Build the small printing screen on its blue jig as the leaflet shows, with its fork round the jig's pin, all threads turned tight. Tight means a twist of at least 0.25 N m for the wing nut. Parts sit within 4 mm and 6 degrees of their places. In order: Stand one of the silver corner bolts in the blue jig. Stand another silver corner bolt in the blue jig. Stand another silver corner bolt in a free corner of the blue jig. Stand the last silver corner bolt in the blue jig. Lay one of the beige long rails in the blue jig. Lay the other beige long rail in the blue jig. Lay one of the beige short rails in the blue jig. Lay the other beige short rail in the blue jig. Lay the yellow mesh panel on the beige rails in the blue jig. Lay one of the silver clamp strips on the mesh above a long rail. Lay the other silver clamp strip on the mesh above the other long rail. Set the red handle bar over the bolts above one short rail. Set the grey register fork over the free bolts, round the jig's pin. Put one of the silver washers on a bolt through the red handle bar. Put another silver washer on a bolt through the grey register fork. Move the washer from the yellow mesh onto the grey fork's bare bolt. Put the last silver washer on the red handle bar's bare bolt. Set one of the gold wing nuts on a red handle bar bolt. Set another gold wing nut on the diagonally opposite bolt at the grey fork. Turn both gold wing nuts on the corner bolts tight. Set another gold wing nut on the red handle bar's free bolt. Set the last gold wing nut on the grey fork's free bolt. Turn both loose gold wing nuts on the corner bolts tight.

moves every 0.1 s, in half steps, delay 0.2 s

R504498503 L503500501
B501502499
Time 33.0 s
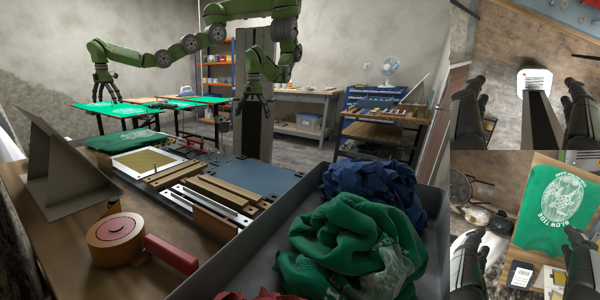C520 R345534543500600500593500462126t518426647i518574647m482574647r482426647e414481575 L532546510500600500407500538126t518574647i518426647m482426647r482574647e577503571

B503508497
B507516493
B511524490
R511494495 B515531487
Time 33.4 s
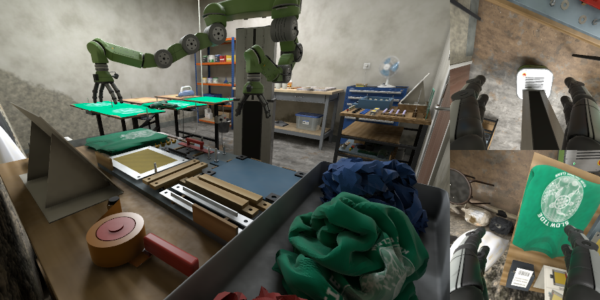C520 R346534543500600500592499461126t518426647i518574647m482574647r482426647e417481574 L533546509501600500408501539126t518574647i518426647m482426647r482574647e579503568

B518538485
B521544482
B523549479
B525554477
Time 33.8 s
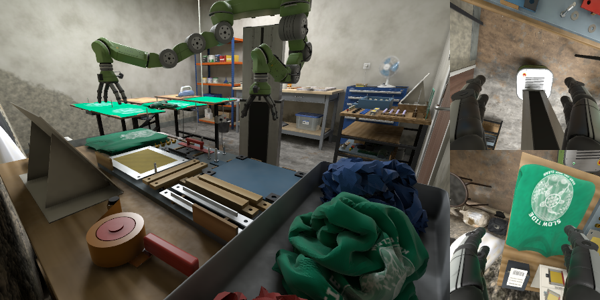C520 R355534538500600500590500457126t518426647i518574647m482574647r482426647e427482566 L541547495500600500410500543126t518574647i518426647m482426647r482574647e589503553

B527558475
B529560474
B530562474
B531564473
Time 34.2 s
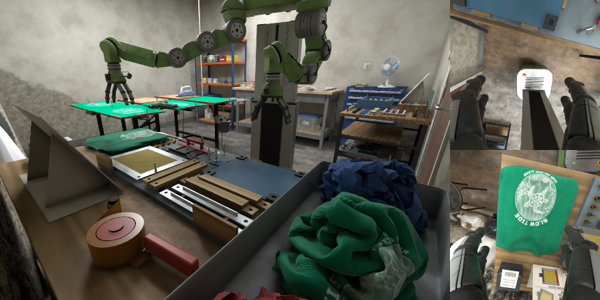C520 R369534532500600500587500451126t518426647i518574647m482574647r482426647e442481554 L551546476500600500413500549126t518574647i518426647m482426647r482574647e603503529

B531565473
B530564473
B529561474
B528558475
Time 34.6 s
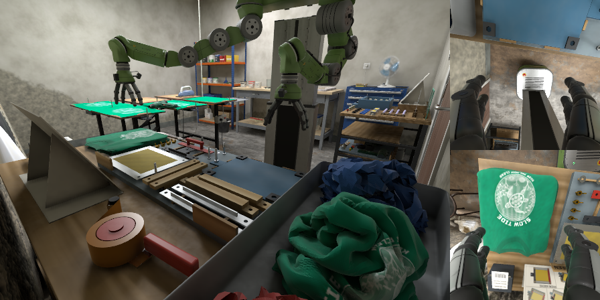C520 R384534522500600500583500444126t518426647i518574647m482574647r482426647e458481539 L560547451500600500417500556126t518574647i518426647m482426647r482574647e616503501

B526555477
B524550479
B521544481
B518539484
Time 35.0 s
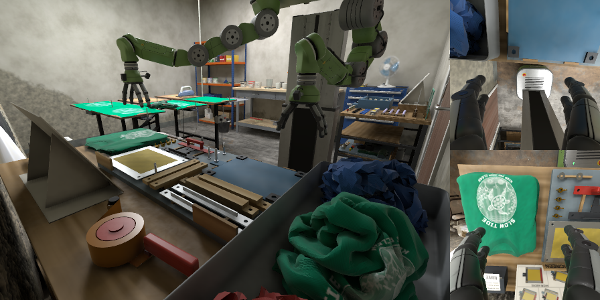C520 R396533513500600500579500438126t518426647i518574647m482574647r482426647e471481525 L567547431500600500421500562126t518574647i518426647m482426647r482574647e626503476

B515532487
B512525489
B508517492
B504510496
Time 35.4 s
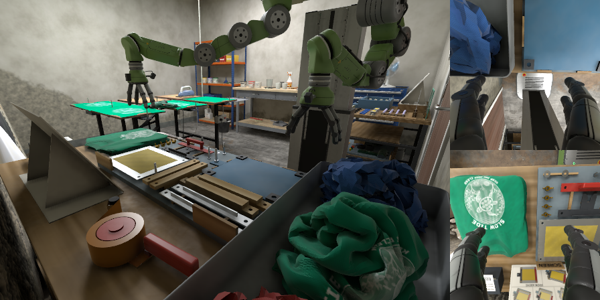C520 R403533507500600500576500435126t518426647i518574647m482574647r482426647e479481517 L570547417500600500424500565126t518574647i518426647m482426647r482574647e632502461

hold
hold
hold
hold
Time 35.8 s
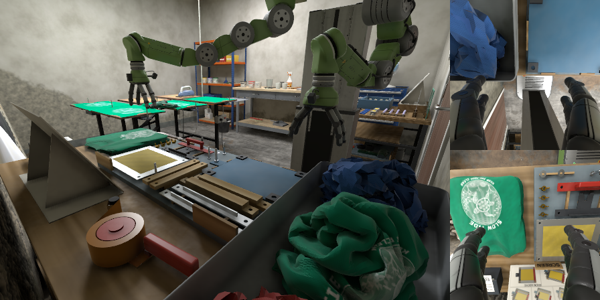C520 R404534507500600500575500434126t518426647i518574647m482574647r482426647e480481515 L571546416500600500424500566126t518574647i518426647m482426647r482574647e632502458

hold
hold
R508496498500502500500t500505500i500495500m500495500r500505500 L505490491499496503500t500495500i500505500m500505500r500495500
R512498501500504500500t500510500i500490500m500490500r500510500 L505478482494488505500t500489500i500511500m500511500r500489500e496508497
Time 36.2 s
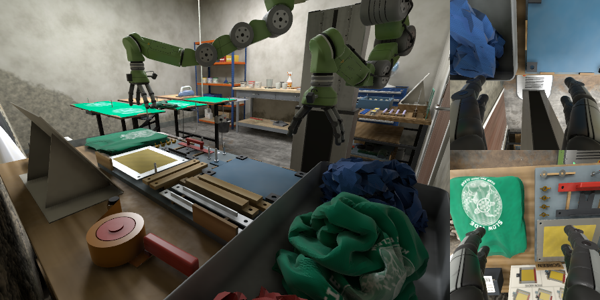C520 R403534507500600500575500434126t518426647i518574647m482574647r482426647e480481515 L571547416500600500424500566126t518574647i518426647m482426647r482574647e632503458

R517498503500510500500t500511500i500489500m500489500r500511500 L507464465489476510500t500489500i500512500m500512500r500488500e496510497
R524498499500516500500t500509500i500489500m500489500r500511500 L511452446486464516500t500491500i500511500m500511500r500489500e494508496
R535496494500522500500t500507500i500489500m500489500r500511500 L513444431484456521500t500493500i500511500m500511500r500489500
R545498491500526500500t500505500i500489500m500489500r500511500 L515444426485450523500t500495500i500511500m500511500r500489500
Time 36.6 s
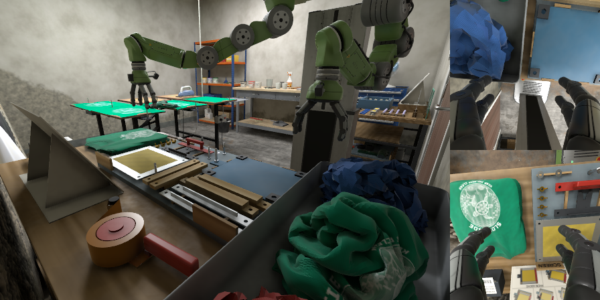C520 R406534507500600500571500429106t518439647i518561647m482561647r482439647e482486515 L571539408493599493415498552106t518561647i518439647m482439647r482561647e632504458

R549496491500530500500t500505500i500489500m500489500r500511500 L513444422485448525500t500495500i500511500m500511500r500489500
R550498493500532500500t500506500i500489500m500489500r500511500 L514446424486448527500t500493500i500511500m500511500r500489500
R547500492500530500500t500508500i500489500m500489500r500511500 L513448431489454528500t500492500i500511500m500511500r500489500
R544500494501528497500t500509500i500489500m500489500r500511500 L511452437491458527500t500492500i500511500m500511500r500488500
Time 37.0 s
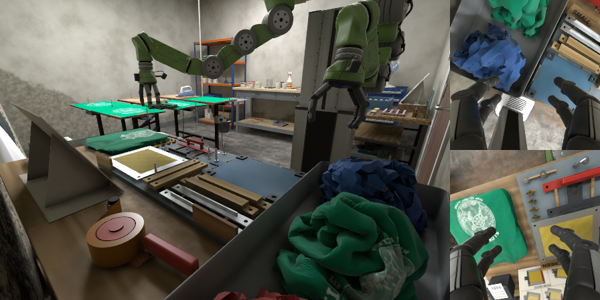C520 R416534505499600500554500416085t518446647i518547647m482547647r482453647e488497514 L573527391480595478403484517085t518554647i518453647m482453647r482547647e629507455

R544498494501530497500t500509500i500489500m500489500r500511500 L511454437492458529500t500491500i500511500m500511500r500489500
R550496493499532498500t500509500i500488500m500488500r500512500 L513450431492456533500t500491500i500505500m500505500r500495500
R555500493499532498500t500508500i500488500m500488500r500512500 L514458429493454537500t500491500i500504500m500504500r500496500
R554496492500532500500t500510500i500487500m500487500r500513500 L513470431499454538500i500501500m500501500r500499500
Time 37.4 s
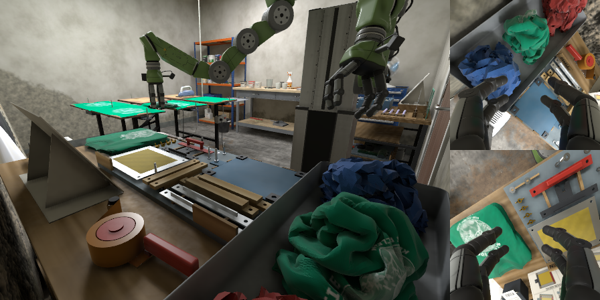C520 R425534503500600500533500406060t518457647i518534647m482534647r482466647e496499514 L575517376469588464408463488061t518542647i518465647m482465647r482535647e628507451

R554498492500534500500t500512499i500487499m500487499r500513499 L512484443502456537500t500494499i500512498m500512498r500488498
R552498492500534500500t500512499i500494499m500494499r500506499e547494500 L509494455506458535500t500498500i500501500m500501500r500499500e480576445
R552498492501534497500t500512500i500494500m500494500r500506500e545490500 L507500468509460531500t500495499i500505499m500505499r500495499e479584443
R555494493501534493500t500511500i500496500m500496500r500504500e543476501 L504496471511458532500t500498500i500496500m500496500r500505500e483560452
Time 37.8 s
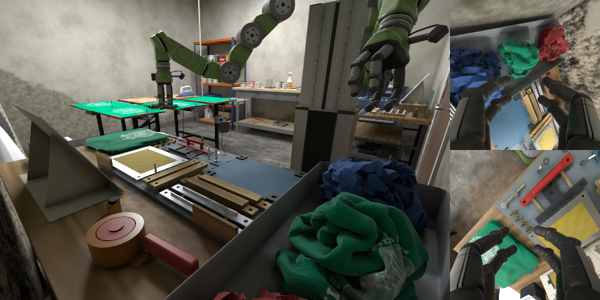C520 R435534502497600500509500400032t518471646i518520647m482520647r482480647e507501514 L577513364461580454427443462048t518535646i518471646m482471646r482528646e627509448

R559494493501532488500t500502500i500496499m500496499r500504499e543464501 L504496480513464527500r500504500e491528473
R564496493502532486500t500509497i500483494m500483494r500517494e543456501 L504500494509480513500
R565500497502534481500t500504500i500499500m500499500r500501500e543452501 L505502502504492505500
R566508499501534479500t500508498i500492497m500492497r500508497e541452502 L504500505
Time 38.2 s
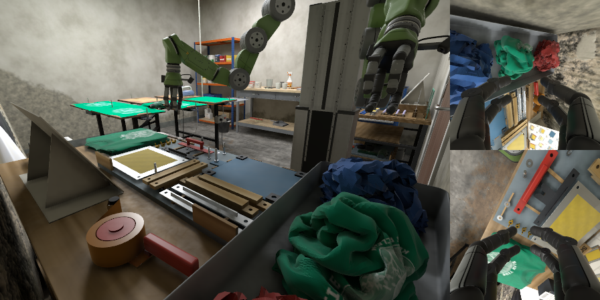C520 R444537499491600499484498401016t518481646i518512645m482512645r482488645e517509515 L576512359458576450450435443049t518533646i518468646m482468646r482532646e625517442

R563516496503532479500t500498502i500508503m500508503r500492503e539450503
R559520493504532480500t500499501i500506502m500506502r500494502e539450503
R555522493503530483500e540452505
R549524496502528486500e540456505
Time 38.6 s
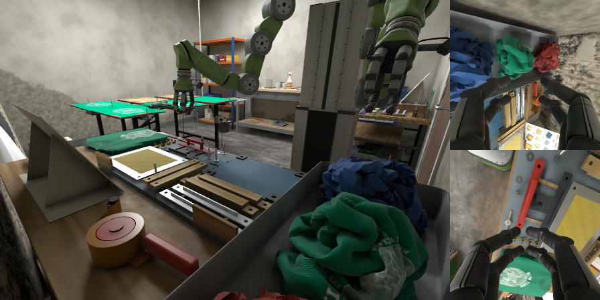C520 R456543498494600499460496409013t518484646i518513646m482513646r482487646e527513515 L577512360459576450450435442049t518533646i518468646m482468646r482533646e625517442

R543528497503524488500e538458506
R538530497502522490500e537464507
R530532498500518496500e535470507
R523536498500514500500e535478507
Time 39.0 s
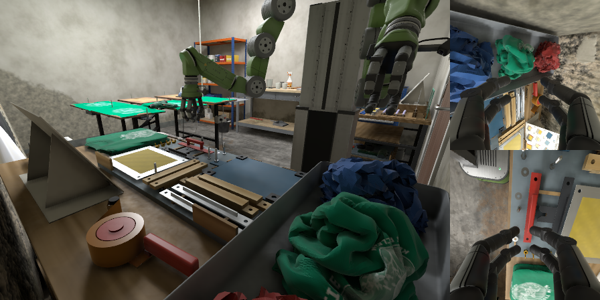C520 R465550496500600500443500418015t518484646i518515646m482515646r482485646e534515516 L577512360459576451450436442049t518533646i518468646m482468646r482533646e625517442

R516536497500512500500e528484506
R513532498500508500500e521488506
R509528500e515492504
R504524500500502500500e511494504
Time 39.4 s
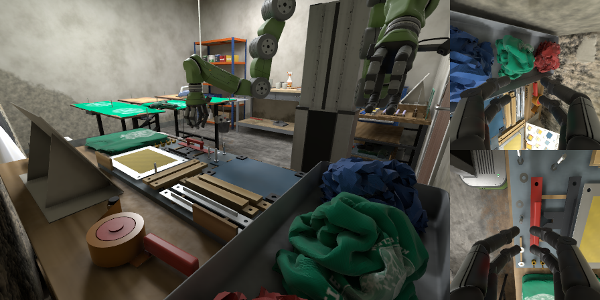C520 R468558496500600501436501423015t518484646i518516646m482516646r482484646e539517517 L577512360459576451450436442049t518533646i518468646m482468646r482533646e625517442

R501516502e505496502
R501512502e504498503
R503508501e503500501
R503504501
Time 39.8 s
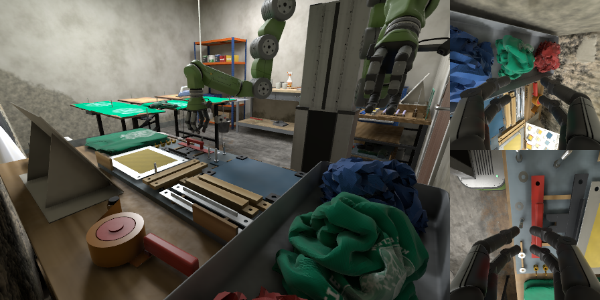C520 R469562496500600501435501424015t518484646i518516646m482516646r482484646e540517518 L577512360459576451450436442049t518533646i518468646m482468646r482533646e625517442

hold
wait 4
R502498504 L504498503
hold
R504498503 L504498503
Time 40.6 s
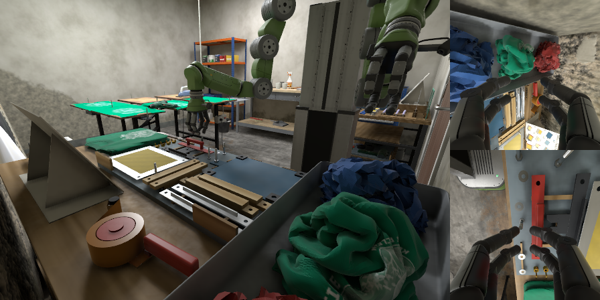C520 R469563496500600501435501424015t518484646i518516646m482516646r482484646e541517518 L577512360459576451450436442049t518533646i518468646m482468646r482533646e625517443

hold
hold
R501494502 L501494502
hold
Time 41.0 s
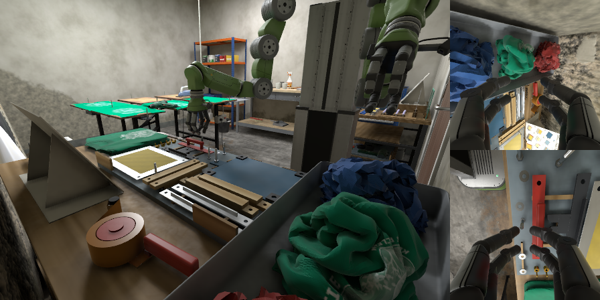C520 R469563496500600501435501424015t518484646i518516646m482516646r482484646e541517518 L577512360459576451450435442049t518533646i518468646m482468646r482533646e625517443

hold
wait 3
R503502501
R503504501
hold
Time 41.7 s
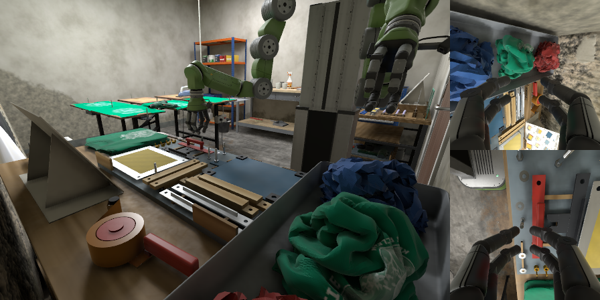C520 R469562496500600501435501424015t518484646i518516646m482516646r482484646e541517518 L577511360459576451450436442049t518533646i518468646m482468646r482533646e625517442

hold
hold
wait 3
R502506508498500501500e501518502 L503504501e496512491
R502512513
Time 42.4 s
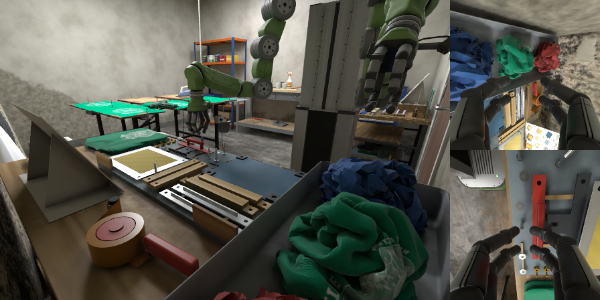C520 R469563496500600501435501424015t518484646i518516646m482516646r482484646e541517518 L577511360459576451450436442049t518533646i518468646m482468646r482533646e625517442

R503524510498500501500
R502532504t500502500i500498500m500498500r500502500
R504532503t500505500i500496500m500496500r500504500
R503520501i500495500m500495500r500505500
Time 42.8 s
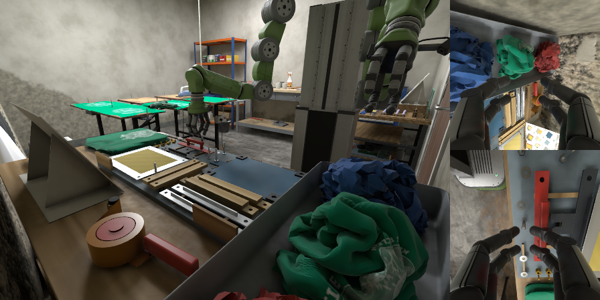C520 R469568498500600500435500424015t518485646i518515646m482515646r482485646e542520519 L577512360459576451450435442049t518533646i518468646m482468646r482533646e625518441

R501510502t500505500i500495500m500495500r500505500
Rt500505500i500495500m500495500r500505500
Rt500499500i500499500m500495500r500505500
Rt500499500m500495500r500505500
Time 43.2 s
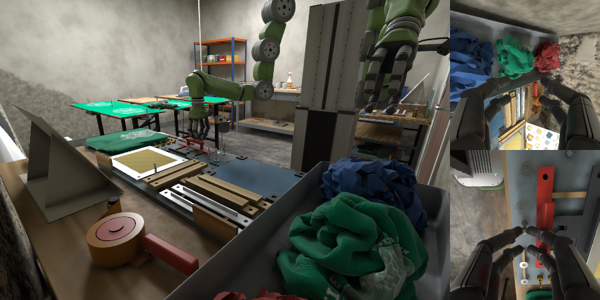C520 R469571498500600500435500424005t518490647i518511647m482510647r482490647e543520519 L577512360459576451450436442049t518533646i518468646m482468646r482533646e625518441

Rt500504499i500496498m500498499r500502499
Rt500509497i500490496m500492496r500508496
Rt500513494i500484493m500487492r500513492
Rt500512494i500482492m500486492r500514492
